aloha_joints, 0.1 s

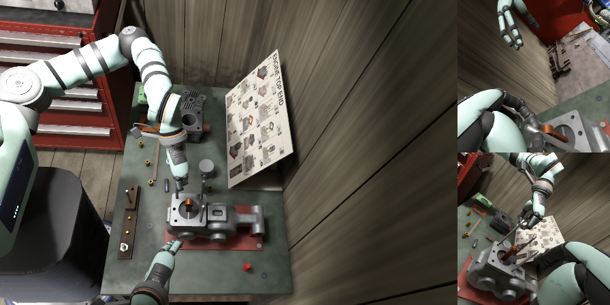R joints 65 76 -23 112 135 -82 7, 474 -185 1081, 7 20 -98, 37 91 21, 81, tips 13 -10 103, 18 89 104, 3 90 105. L joints 95 59 -60 110 113 -70 30, 489 34 1036, 3 -5 -100, -43 90 -6, 0, tips 15 -30 90, 17 -45 92, 5 -37 53. Torso joints 188. Base. Camera 512 -331 1797, 12 51 -85, 99 -2 13
[1.657, 1.031, -1.045, 1.927, 1.970, -1.228, 0.516, 0.00, 0.015, -0.030, 0.090, 0.017, -0.045, 0.092, 0.005, -0.037, 0.053, 1.142, 1.328, -0.401, 1.952, 2.365, -1.430, 0.129, 1.00, 0.013, -0.010, 0.103, 0.018, 0.089, 0.104, 0.003, 0.090, 0.105, 0.188, 0.000, 0.000, 0.000]

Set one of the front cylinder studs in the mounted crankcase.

[1.648, 1.035, -1.042, 1.933, 1.961, -1.218, 0.510, 0.00, 0.017, -0.039, 0.085, 0.017, -0.036, 0.086, 0.005, -0.037, 0.054, 1.141, 1.329, -0.400, 1.953, 2.365, -1.430, 0.129, 1.00, 0.013, -0.010, 0.103, 0.018, 0.089, 0.104, 0.003, 0.090, 0.105, 0.188, 0.000, 0.000, 0.000]
